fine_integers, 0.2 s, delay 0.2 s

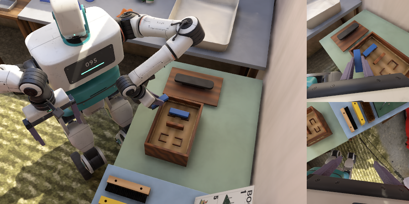R 300 -222 337, 0 0 -100, 0 -100 0, 128. L 305 196 163, 1 57 -82, 100 -1 0, 27. Base. Camera 890 -256 1190, -47 34 -81, 60 80 -2
29957,-22151,33706,31407,-4,4,12800,30521,19570,16322,-18902,-18679,-5889,2682,0,0,0

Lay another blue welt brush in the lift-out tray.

29965,-22146,33738,31418,-3,5,12800,37751,17324,17277,-23568,-14023,-7355,0,-2,2,1
